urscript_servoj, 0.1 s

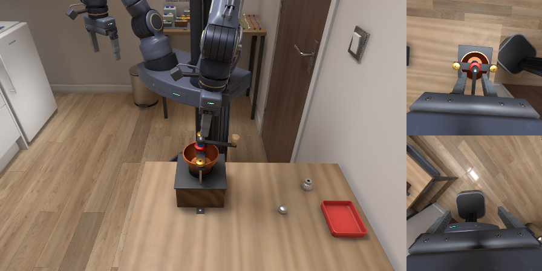R joints -4 17 32 106 -26 73 47, 367 -87 1129, 0 0 -100, 0 -100 0, 110. L joints -1 20 -33 91 2 61 95, 443 410 1068, 8 -11 -99, -80 -60 0, 34. Torso joints 585. Base. Camera 924 778 1500, -63 -49 -61, -61 79 0
servoj([-0.0638, 0.3031, 0.5670, 1.8508, -0.4622, 1.2826, 0.8170]) # right
rq_move(0) # right
servoj([-0.0150, 0.3527, -0.5804, 1.5804, 0.0273, 1.0676, 1.6650]) # left
rq_move(175) # left
set_torso([0.585])
set_base([0.000, 0.000, 0.0000])

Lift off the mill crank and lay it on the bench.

servoj([-0.0634, 0.3020, 0.5673, 1.8520, -0.4617, 1.2817, 0.8168]) # right
servoj([0.0011, 0.3996, -0.5670, 1.6256, 0.0506, 0.9819, 1.6505]) # left
set_base([0.000, 0.000, -0.0004])
